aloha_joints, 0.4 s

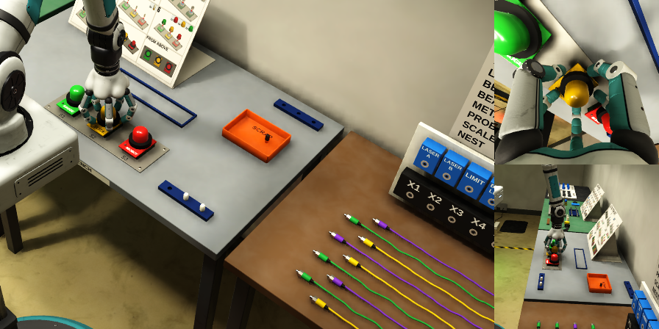R joints -23 54 110 0 16 116, 482 178 41, 0 0 -100, -6 -100 0, 64, tips 0 -40 146, 38 -12 147, 23 33 147, -24 32 147, -38 -12 147. Torso joints 881. Base. Camera -356 -773 1214, 59 36 -72, 63 -77 13
[-0.398, 0.951, 1.915, -0.001, 0.278, 2.029, 0.40, 0.000, -0.040, 0.146, 0.038, -0.012, 0.147, 0.023, 0.033, 0.147, -0.024, 0.032, 0.147, -0.038, -0.012, 0.147, 0.881, 0.000, 0.000, 0.000]

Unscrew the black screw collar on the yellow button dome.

[-0.397, 0.948, 1.923, 0.006, 0.266, 2.080, 0.39, 0.000, -0.040, 0.147, 0.036, -0.012, 0.147, 0.022, 0.031, 0.147, -0.023, 0.031, 0.147, -0.037, -0.012, 0.147, 0.881, 0.000, 0.000, 0.000]
